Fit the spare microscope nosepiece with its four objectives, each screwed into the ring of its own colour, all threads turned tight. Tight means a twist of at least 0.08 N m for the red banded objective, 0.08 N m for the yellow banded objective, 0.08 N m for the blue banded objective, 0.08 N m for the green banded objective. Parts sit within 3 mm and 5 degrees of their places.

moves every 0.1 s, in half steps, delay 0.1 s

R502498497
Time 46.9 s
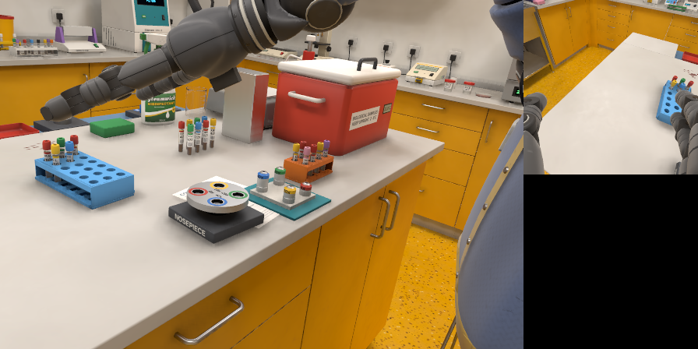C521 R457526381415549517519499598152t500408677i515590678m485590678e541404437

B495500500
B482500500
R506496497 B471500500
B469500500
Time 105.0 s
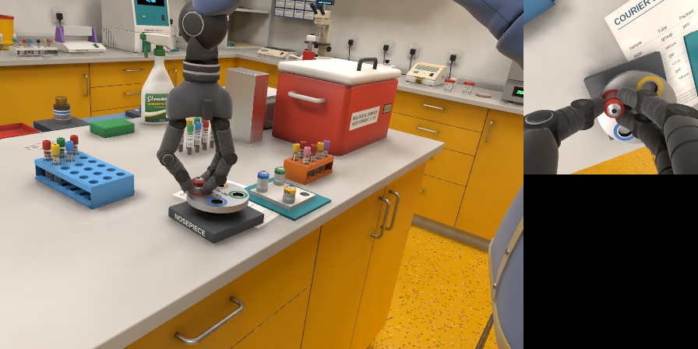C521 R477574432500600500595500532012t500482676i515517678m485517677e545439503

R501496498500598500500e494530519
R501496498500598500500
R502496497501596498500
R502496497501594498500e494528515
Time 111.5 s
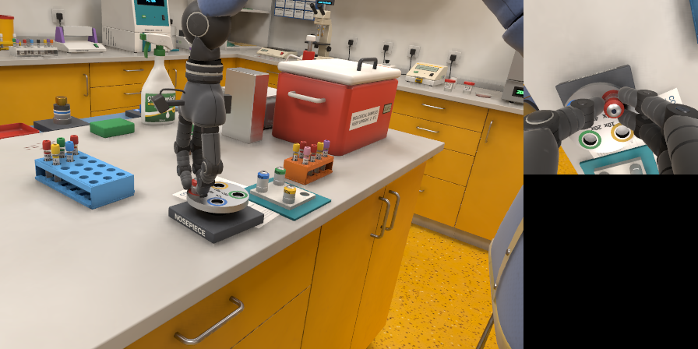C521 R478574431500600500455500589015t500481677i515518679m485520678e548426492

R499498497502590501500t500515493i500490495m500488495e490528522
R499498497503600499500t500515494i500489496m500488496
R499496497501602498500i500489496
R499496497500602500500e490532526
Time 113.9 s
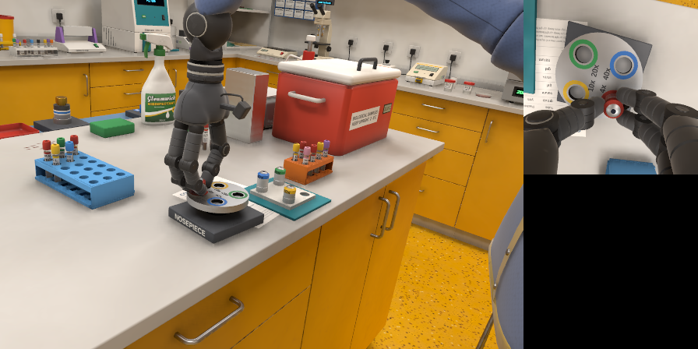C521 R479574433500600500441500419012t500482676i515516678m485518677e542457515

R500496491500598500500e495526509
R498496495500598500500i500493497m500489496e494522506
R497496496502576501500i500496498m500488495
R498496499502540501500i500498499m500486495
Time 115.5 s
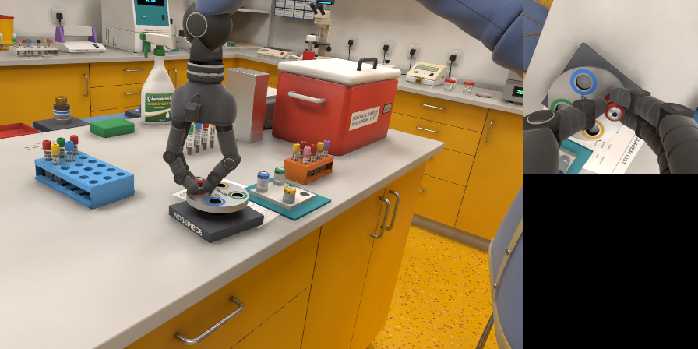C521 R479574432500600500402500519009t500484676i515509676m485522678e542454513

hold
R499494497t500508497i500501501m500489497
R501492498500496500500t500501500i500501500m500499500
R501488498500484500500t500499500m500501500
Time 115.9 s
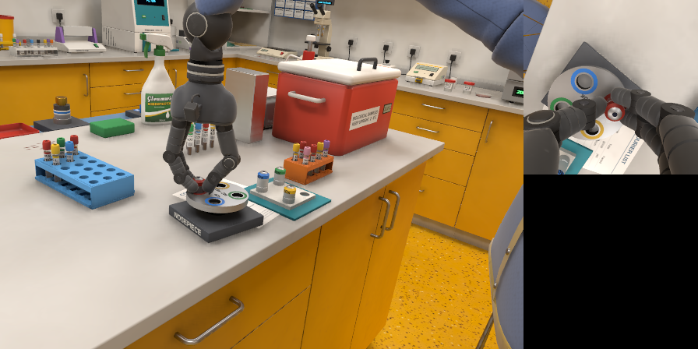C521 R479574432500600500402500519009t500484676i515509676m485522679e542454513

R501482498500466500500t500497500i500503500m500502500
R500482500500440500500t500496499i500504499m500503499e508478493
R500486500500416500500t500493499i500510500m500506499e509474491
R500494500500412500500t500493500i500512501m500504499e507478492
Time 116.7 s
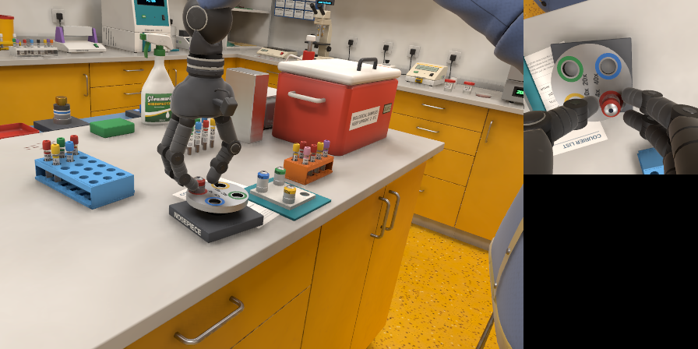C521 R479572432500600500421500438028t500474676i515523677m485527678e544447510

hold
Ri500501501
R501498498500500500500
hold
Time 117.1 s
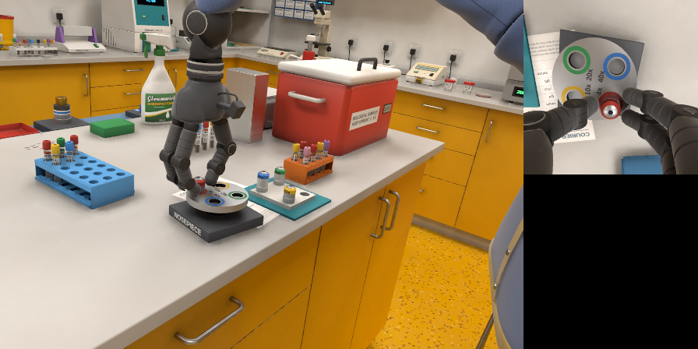C521 R479573433500600500433500426028t500474676i515524678m485525678e544446509

Rt500501500i500498500m500498500
R501498498t500504500i500494500m500495500
R502500501
R501500503t500504500i500494500m500495500
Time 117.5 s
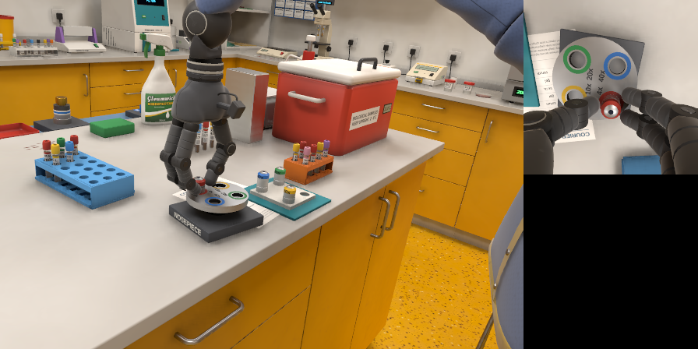C521 R478573433500600500433500426024t500476676i515521678m485522678e544446509

R500500500t500504500i500494500m500495500
R501500498500504500500t500504500i500494500m500495500
R502500497500508500500t500504500i500494500m500498500
R502500497500518500500t500503499i500497499m500497499
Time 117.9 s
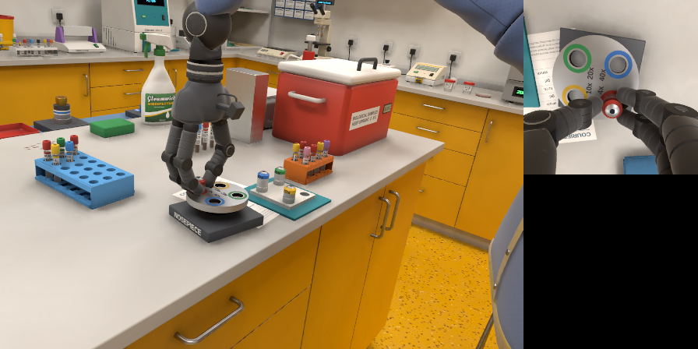C521 R478574433500600500432500427015t500480677i515516679m485518679e544447510

R502500497500532500500t500509497i500493497m500492497
R502498497500556500500t500514494i500490495m500488495e497516510
R503498495502582501500t500515493m500487495
R503498495502596501500t500514495e492524509
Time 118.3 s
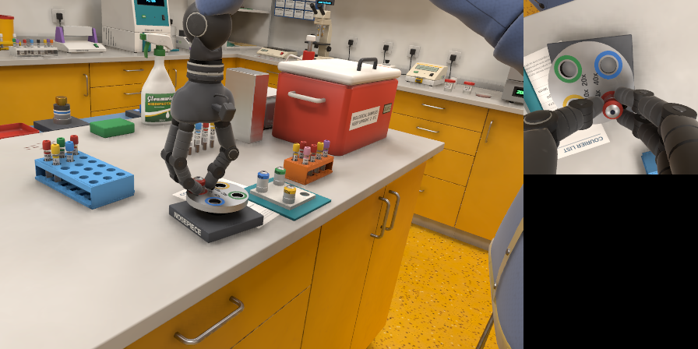C521 R479574433500600500412500452012t500481676i515513678m485518678e544449511

R500496496500598500500t500513495m500486495
R499498497501588498500t500514495m500483495
R501498498501554498500i500496499m500482494
Ri500498500m500484495e499504502
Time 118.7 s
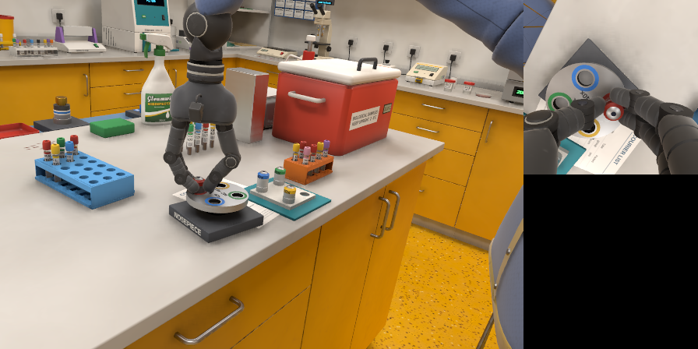C521 R479574432500600500401500515009t500483676i515508676m485520678e543454513

R502498501500504500500
Ri500500499m500482493
Ri500500499m500481493
Rt500509496m500486495
R502496501t500503499i500500501m500496499
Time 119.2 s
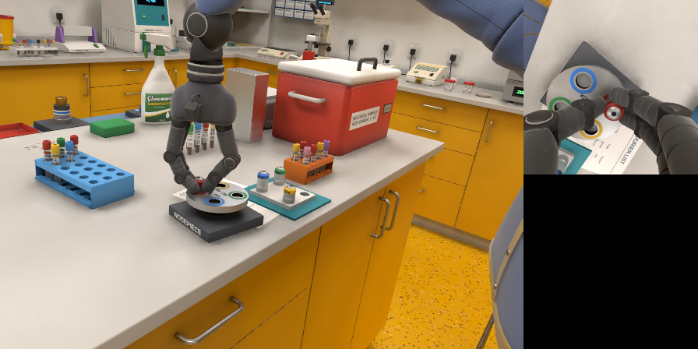C521 R479574432500600500402500519009t500483676i515507676m485520679e543454513

R502492501500498500500t500499500i500501500m500501500
R501488503500484500500t500498500i500502500m500502500
R501484503500464500500t500497500i500504500m500503500
R501482503500436500500t500496500i500506500m500504500e508476493
R501484503500414500500t500492500i500515500m500505499e509470489
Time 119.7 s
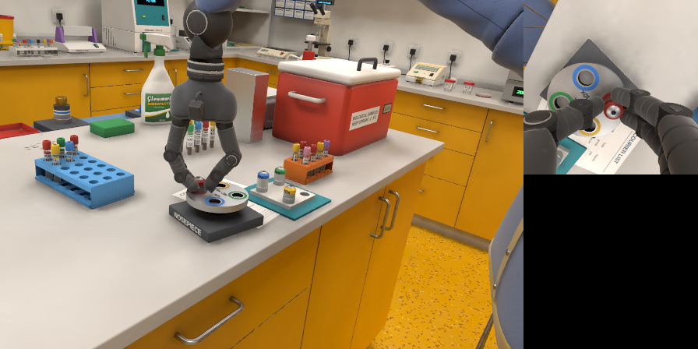C521 R479572432500600500400500506014t500480676i515510677m485523679e543453513

R501488503500402500500t500494500i500516500m500502499e508472486
R500494500500400500500t500497500i500514500m500499499e507478488
R498498499500402500500i500505501
R498498499500404500500i500499501e503478486
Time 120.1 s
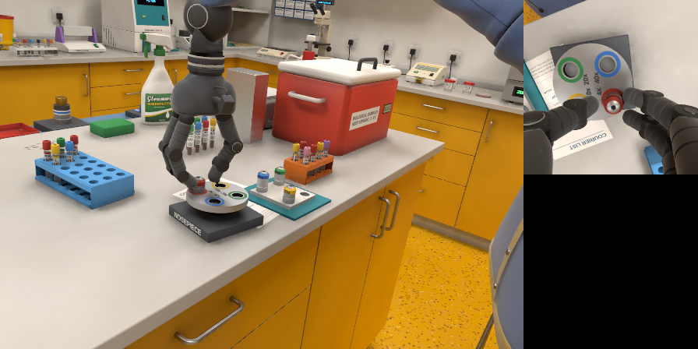C521 R479571433500600500419500442030t500474676i515526677m485526678e545447511

R498498499500406500500
R499500497499414502500e503480486
R501506498500426500500
R500508500500436500500
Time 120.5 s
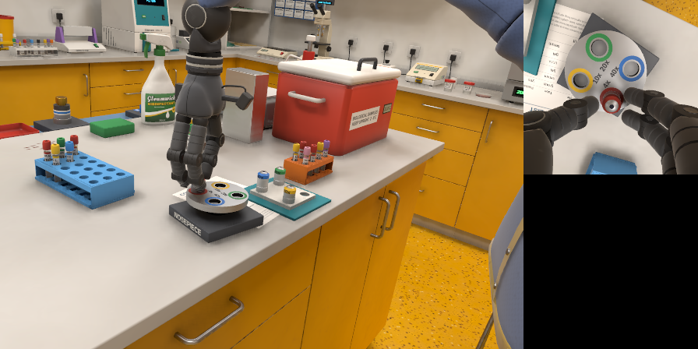C521 R478571433500600500474500403029t500474676i515525678m485525678e546442507

R499510497500452500500
R499506497500474500500
hold
hold
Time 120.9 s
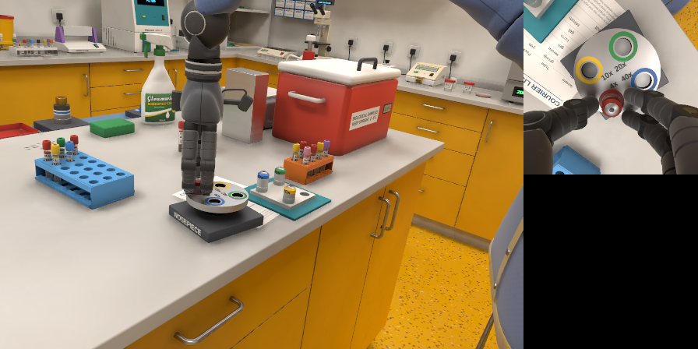C521 R478573434500600500510500401029t500474676i515525678m485525678e546441506

Rt500501500i500498500m500499500
R502500497t500504500i500495500m500495500
Ri500495500
R501502498t500504500i500495500m500495500
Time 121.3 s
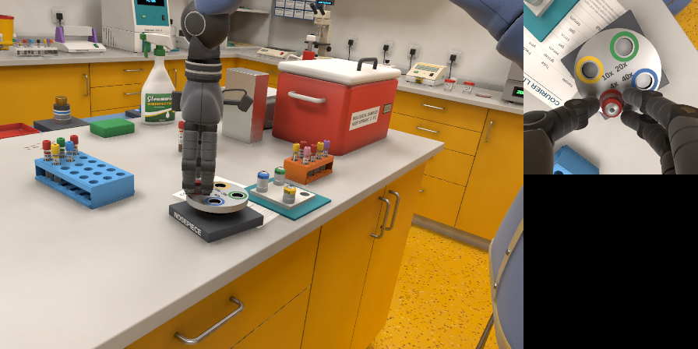C521 R478574433500600500511500401024t500476676i515522678m485523678e546441506

R501500498500504500500t500504500i500494500m500495500
R502498497500510500500t500504500i500495500m500495500
R502498497500524500500t500499500i500500499m500495500e498506503
R502498497500540500500i500502500m500495500
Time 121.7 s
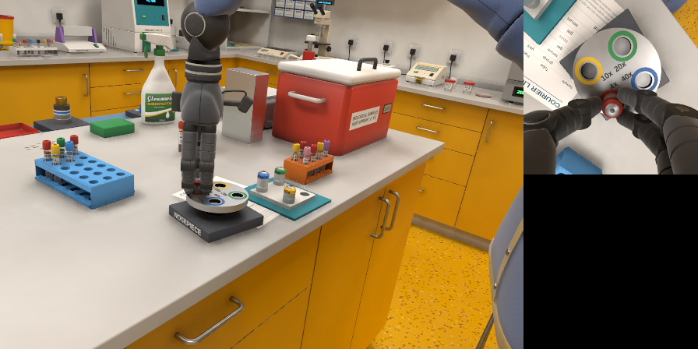C521 R478574434500600500505500400016t500479677i515517678m485518678e545441506

R504498497502564501500t500503499i500497499m500498499
R504498497502584501500t500510497i500491498m500494497e495526518
R504500497500594500500t500516495i500487496m500490496
R503498495500596500500t500515494i500488496m500487495e493528517
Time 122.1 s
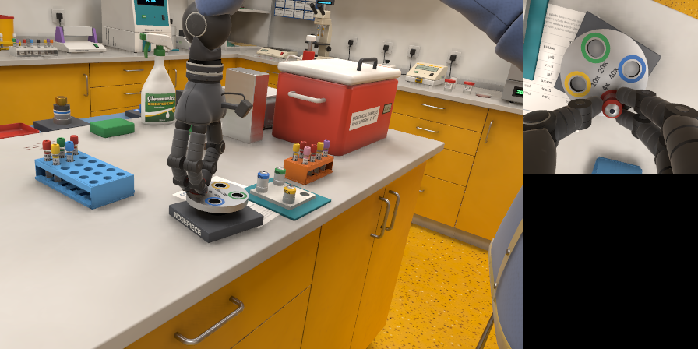C521 R478574434500600500455500411014t500480676i515515678m485517678e545444508

R503498495500598500500t500515494
R503498495503600499500i500493497m500486494e491528511
R502498497503600499500i500496498
R499498497501598498500m500485495e492526509
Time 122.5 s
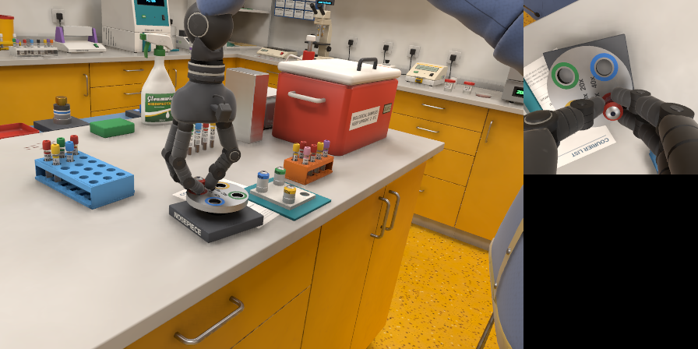C521 R479574433500600500407500463010t500482676i515509676m485520678e544450512

R498498499500596500500
R500500500500566500500i500500501m500480493
R502500501500530500500
Ri500504501m500483495
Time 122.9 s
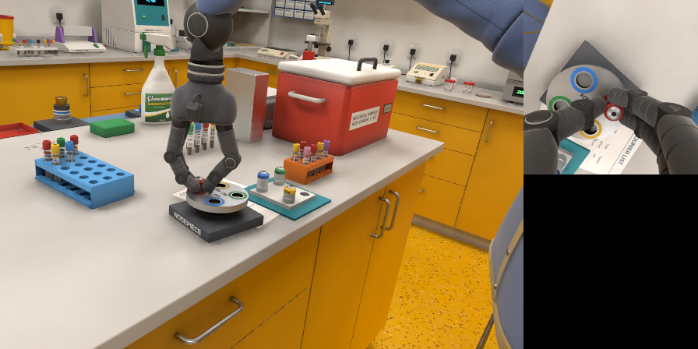C521 R479574432499600500402499518007t500483675i515505675m485521678e543455514

hold
R502498501501500498500t500511496i500503501m500485495
Rt500504498i500501500m500493498
R501496503t500499500i500500501m500500499
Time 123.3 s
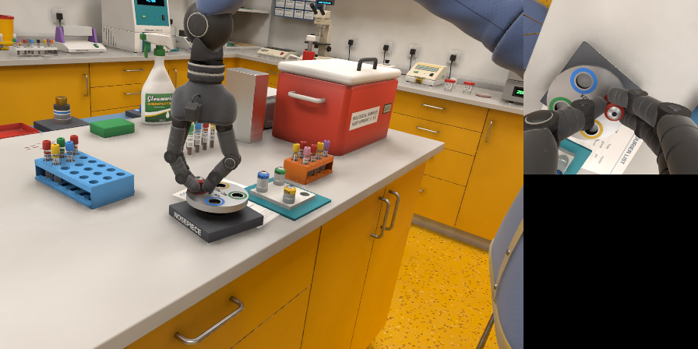C521 R479574432500600500402500519008t500483675i515505675m485521679e542455514

R501490503500488500500t500498500i500502500m500502500e505490498
R501484503500472500500t500497500i500504500m500503500
R501482503500444500500t500496500i500505500m500503500
R500484504500418500500t500493501i500515501m500505500e508476493
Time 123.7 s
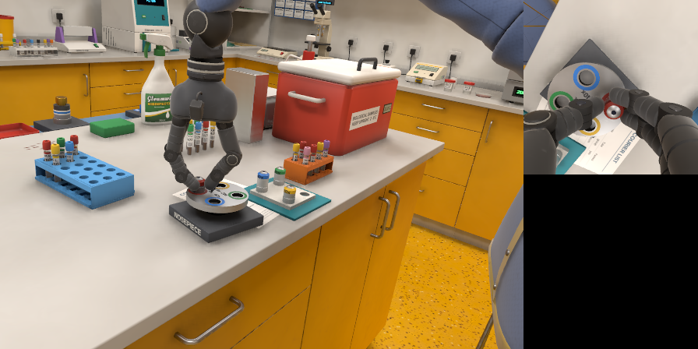C521 R479572432500600500400500504013t500480676i515508676m485524679e543453513

R500488504500406500500i500517501m500502499e509472489
R499492502500402500500t500497500i500518501m500500499e507474488
R500498500500402500500t500499500i500510501e505478487
R498498499500402500500i500501501m500498500
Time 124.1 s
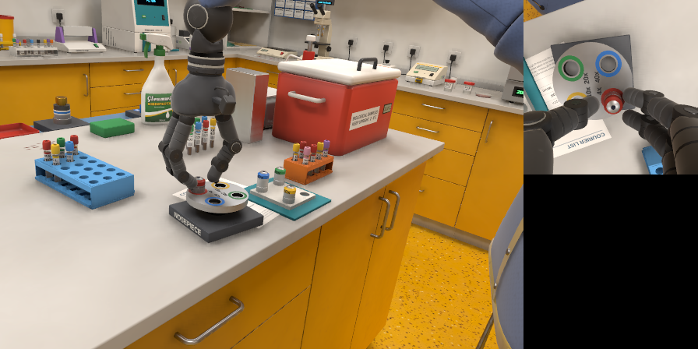C521 R478571433500600500420500439029t500475676i515526677m485526678e545448511

R499498497500402500500m500499500e503480486
R499500497500410500500
R499504497500422500500i500498500e501484489
R499508497500434500500
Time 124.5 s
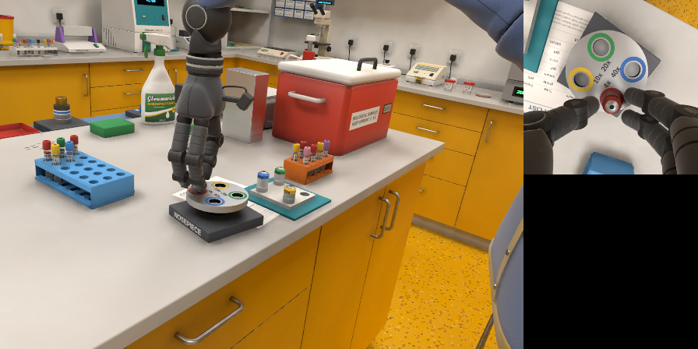C521 R478571433500600500478500403028t500474676i515525678m485525678e546442508

R498510499500446500500
R501506498500468500500
R501500498500488500500
hold
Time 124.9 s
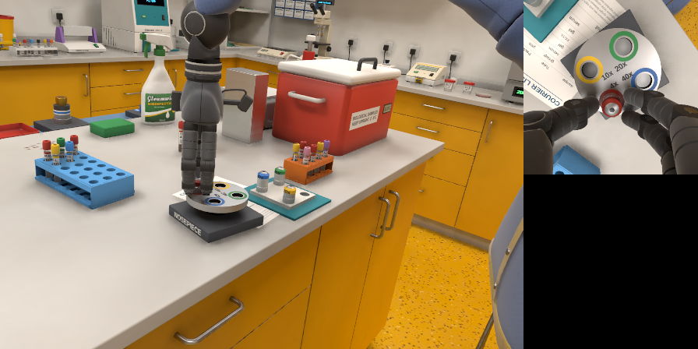C521 R478573434500600500510500401028t500474676i515525678m485525678e545441506

hold
R502500497t500502500i500497500m500497500
Rt500504500i500496500m500495500
R501502498i500496500
Rt500504500i500496500m500495500
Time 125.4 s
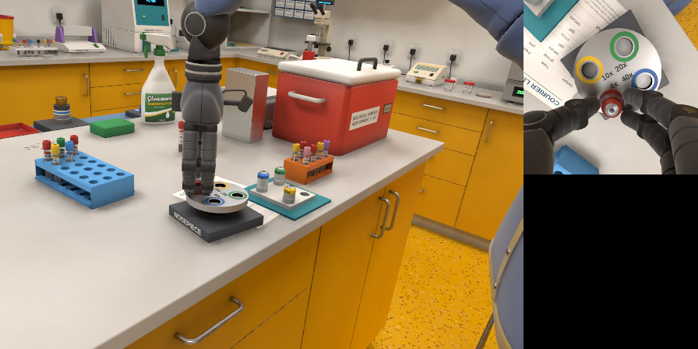C521 R478574434500600500511500401024t500476676i515523678m485523678e545441506

R502500497500504500500t500504500i500496500m500495500
R502498497500510500500t500501500i500496500m500501500e499502502
R502500497500524500500t500499500i500496500m500501500e500506504
R504500497500540500500i500496500
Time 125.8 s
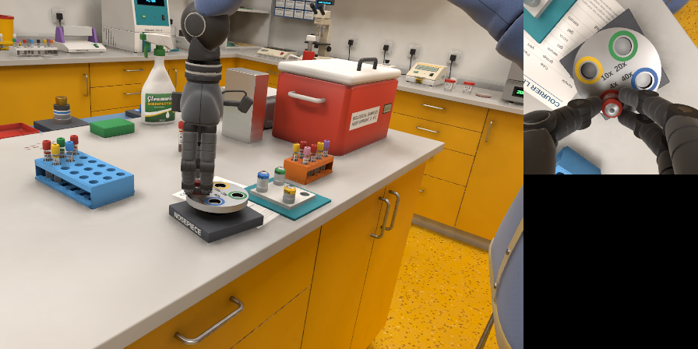C521 R478574434500600500507500400018t500479677i515518678m485520679e545441506

R504500497500564500500t500501500i500501500m500499500
R504500497500586500500t500507498i500497498m500494498e494528519
R502500497500594500500t500512496i500493497m500490497
R503498495502598501500t500515495i500489496m500486495e493528517
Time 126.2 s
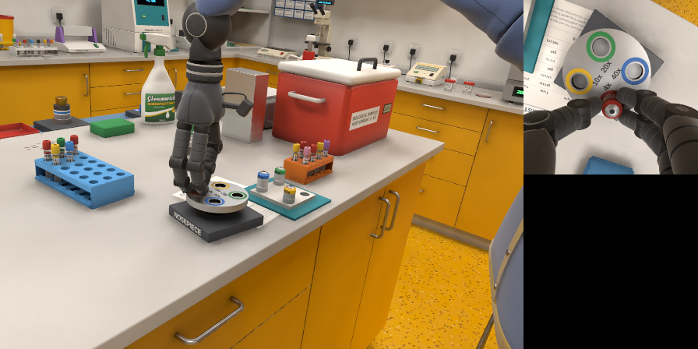C521 R478574434500600500463500407018t500479676i515517678m485522679e545445509

R504498493501598498500t500514495m500486495
R503498495501600498500m500485495e492528514
R500498496500598500500i500495498m500482493
R499498497502598501500t500513495m500480493e493526512
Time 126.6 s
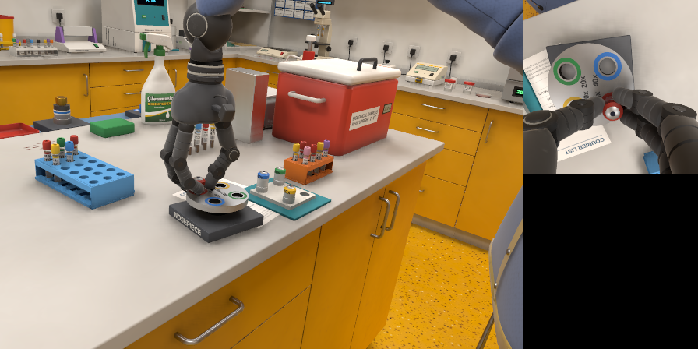C521 R479574433500600500411500455012t500482676i515511676m485523679e544450512

R499498497503596499500
R501498498501566498500i500500501m500479492
R502498501501528498500t500513495i500498499m500482494
hold
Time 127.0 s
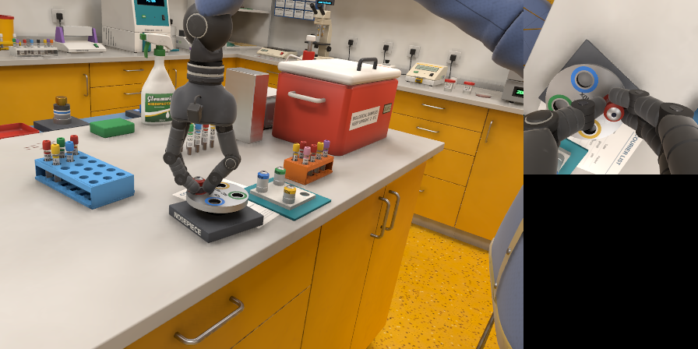C521 R479574432500600500401500516010t500483675i515507675m485524680e542455514

hold
R502496501t500511496m500484495
R501492503500498500500t500505498i500499500m500493498
R501488503500486500500t500499500i500501500m500501500e505490498
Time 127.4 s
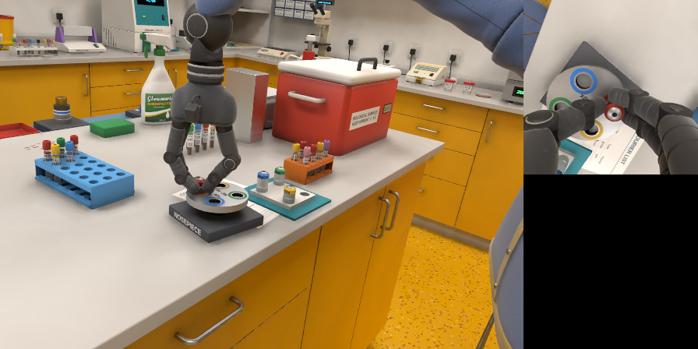C521 R479574432500600500402500519009t500484676i515507675m485524680e542455514

R501482503500468500500t500498500i500502500m500502500e507482495
R501480503500438500500t500497500i500503500m500504500e508478493
R501484503500414500500t500496500i500503500m500505500e509476491
R499490502500404500500t500493500i500511500m500502499e509474489
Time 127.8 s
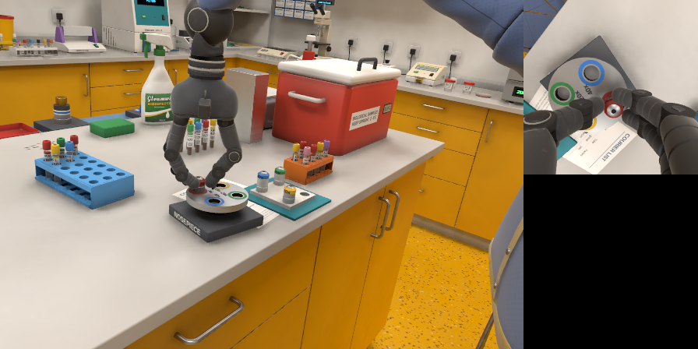C521 R479572433500600500401500486016t500480676i515511676m485526680e544452513

R499494502500400500500i500514501m500499499e507476488
R500496500500400500500i500515502m500497499
R498496499500402500500t500499501i500507502m500497499e503478486
R498498499500406500500i500501501
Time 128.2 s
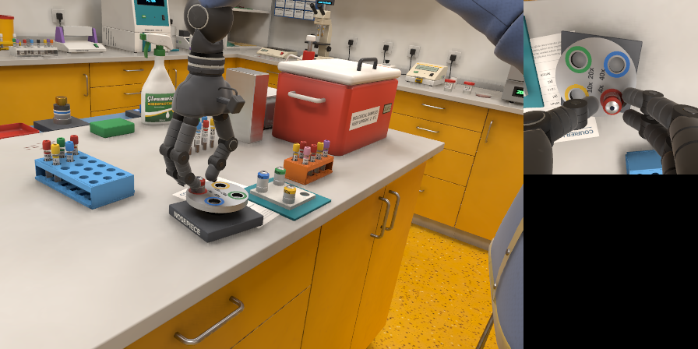C521 R478571433500600500436500423029t500474676i515525677m485527679e545446510

R499500497500414500500e502482488
R501506498500424500500
R499510497500434500500
R499510497500450500500e496496491
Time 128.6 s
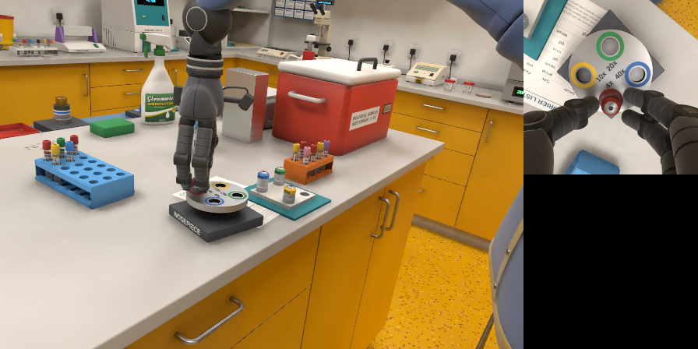C521 R478572434500600500493500400028t500474677i515524678m485525678e546442507

R499504497500472500500e498496495
hold
hold
Rt500502500m500498500
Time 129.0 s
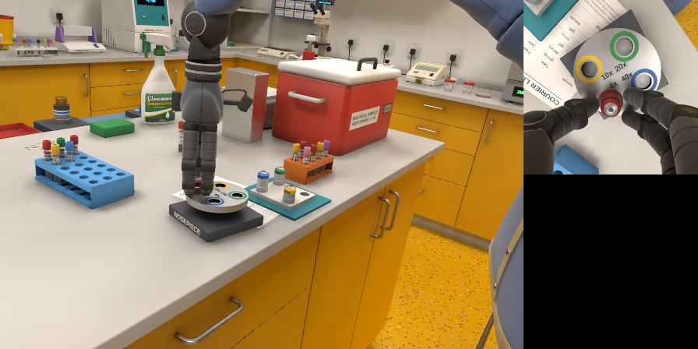C521 R478573433500600500511500401028t500474677i515524678m485525678e546441506

R502500501t500506500i500496500m500494500
R502502501
Rt500506500i500495500m500494500
R501500498t500506499i500495500m500499499
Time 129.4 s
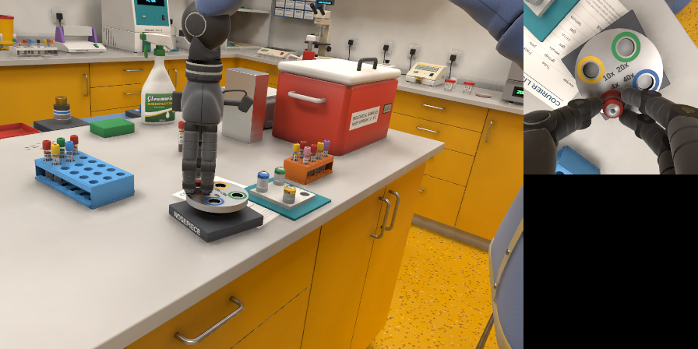C521 R478574434500600500510500401020t500479677i515521678m485522679e546441506

R501502498500504500500t500501499
R501502498500510500500i500495500
R502502497500522500500t500502499i500499500m500498499
R502500497500540500500t500508498i500496499m500494499
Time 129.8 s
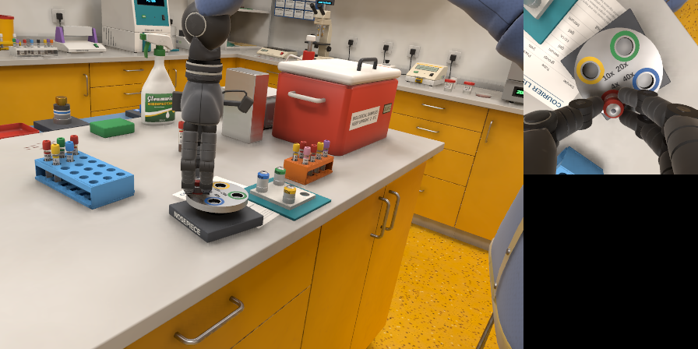C521 R478574434500600500505500400017t500480676i515518678m485522678e546441507

R504500497500566500500t500514495i500493497m500490497e494520510
R503500495500586500500t500516494i500490496m500488496
R503500495500596500500i500490496e493530517
R501500494500598500500i500492497m500488496
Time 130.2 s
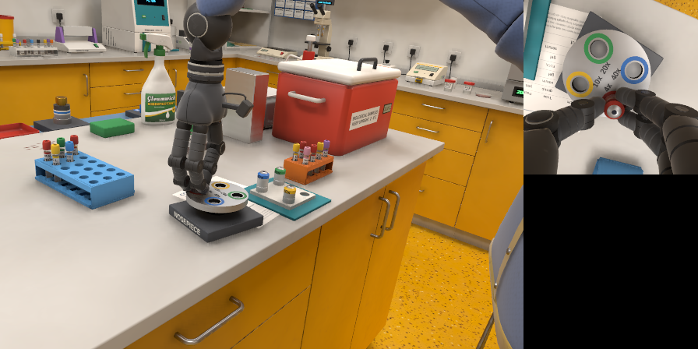C521 R479574434500600500455500410012t500483676i515514677m485520678e545445509

R498500495503600499500i500494497m500487495e490530513
R497500496501600498500i500496498m500486495
R497500496500600500500t500514494i500499499m500486496e492530514
R498500499500602500500i500501500m500485495
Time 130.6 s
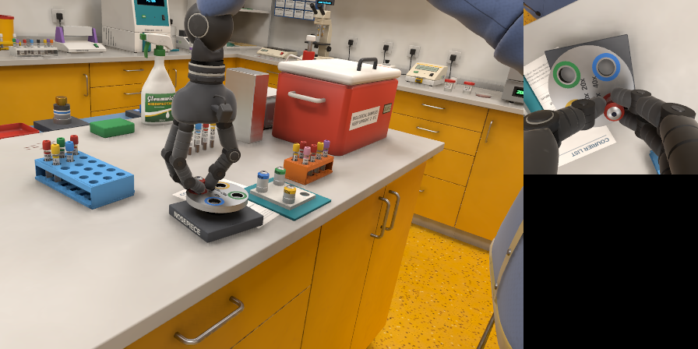C521 R479574433500600500408500462009t500483676i515508675m485521677e544451512

R498500499503600499500i500504501m500486496e492526509
R499500502501568498500
hold
R500500500500508500500i500506503m500483495
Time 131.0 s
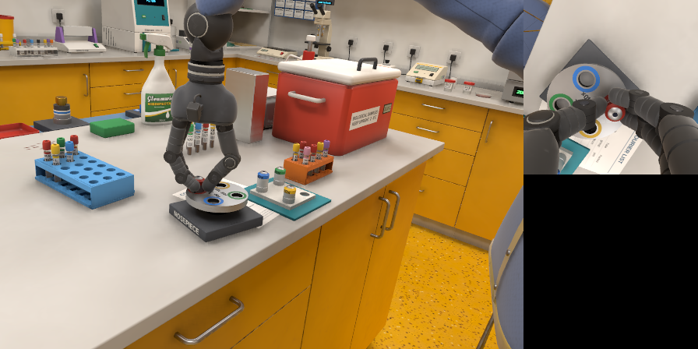C521 R479574433500600500402500518007t500485675i515507674m485522678e543455514

R500500500
hold
Rt500511496i500505502m500485496
Rt500505498i500502500m500494498
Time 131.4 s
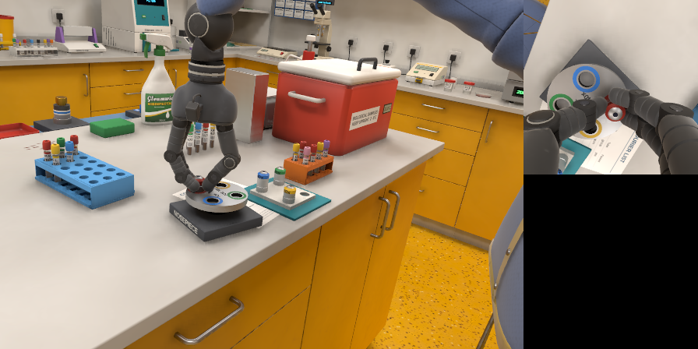C521 R479574433499600500402499519007t500485675i515507675m485522678e543455514

R501498498t500499500i500501500m500501500
R501496498t500498500i500502500m500502500
R501490498t500497500i500504500m500503500
R501472498t500496500i500505501m500504500
R503450499500498500500t500488500i500517502m500510499
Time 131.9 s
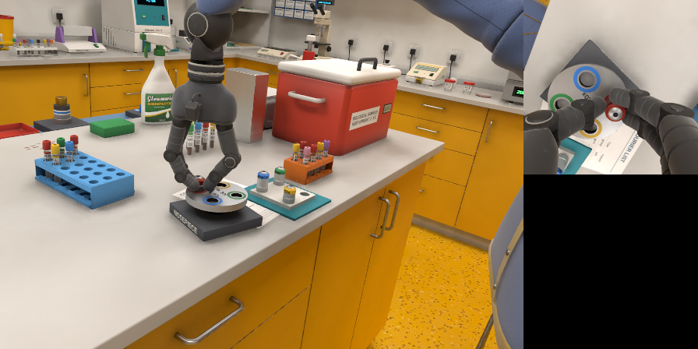C521 R479573433500600500402500519012t500483676i515508674m485525678e543455514

R518444505503472511500t500487501i500522503m500509500e538460514
R537452512504440525500i500518503m500505500e565456539
R548468517511418534500i500509501m500498500e575466554
R547484519515412534500t500498500i500503501e569482552
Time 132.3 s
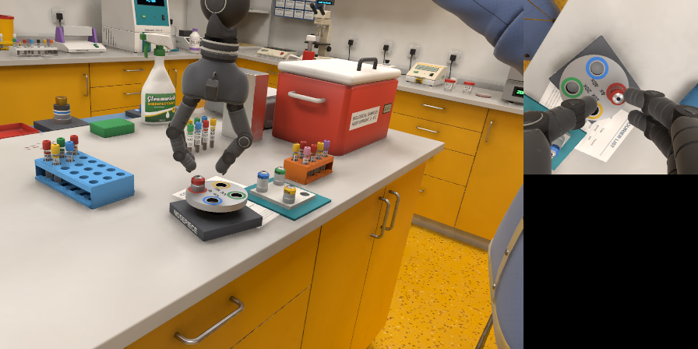C521 R482564435491600501400491497038t500470676i515528677m485534678e552447518

R541496516523410529500e559488542
R538500514527410525500e551492536
R536500513531408515500e542494528
R536498513534408505500e533494523
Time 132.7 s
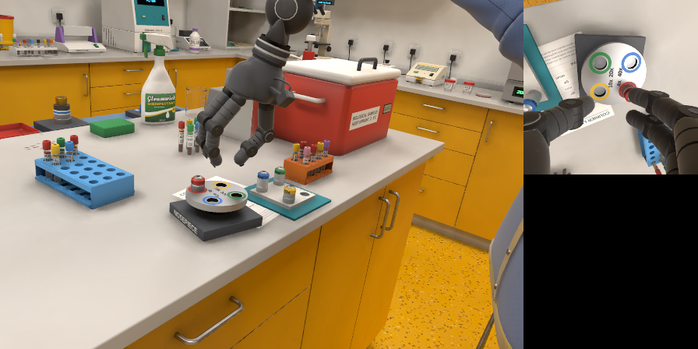C521 R491562439467594502429476434040t500468677i515531678m485531678e564443527

R536498513536406497500e529494518
R533498514537408495500e528494516
R533498514535408494500e526496515
R533496514535408494500e528496516
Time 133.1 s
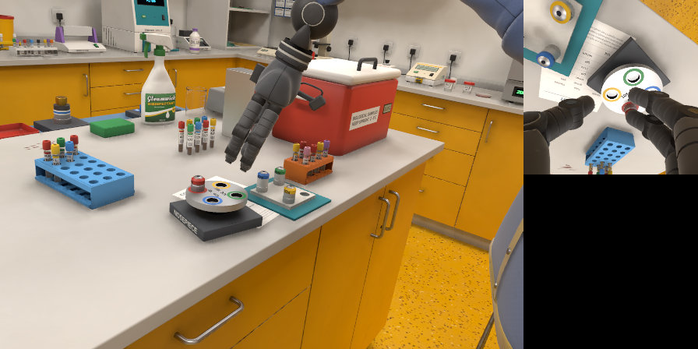C521 R498562443464593502488498401040t500468676i515531678m485531678e571440530

R533498514535408494500e526496515
R533500511535408494500e524498514
R533502511533408491500e523500515
R532504513530410487500e521504516
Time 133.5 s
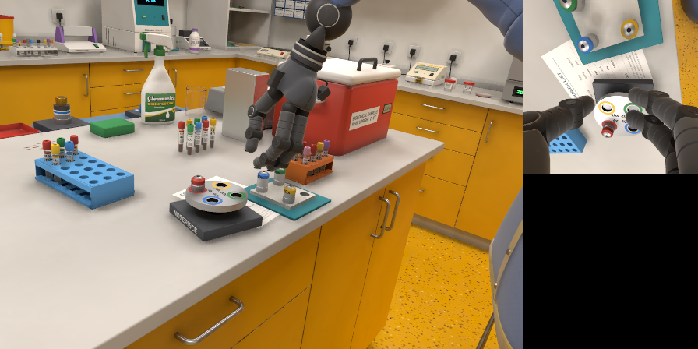C521 R505562446466594503554523419040t500468676i515531678m485531678e576438532

R529506514526412482500e516506516
R527510513522418478500e509508512
R527512513516420472500e504508509
R530514512510420469500e501510507
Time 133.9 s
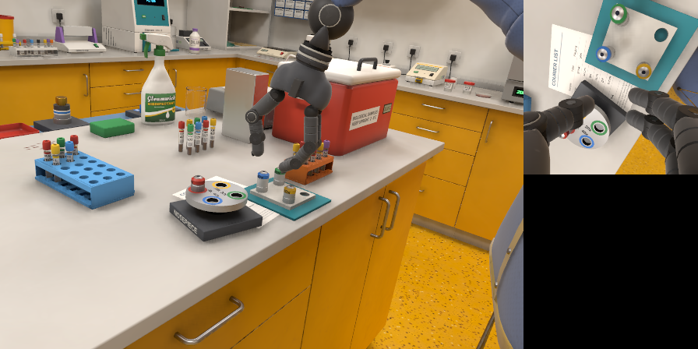C521 R512564450476597503593524474040t500468676i515531678m485531678e579439534

R530516512506424469500e495510504
R529518514502436476500
R524514511501452482500
R516506504500474491500
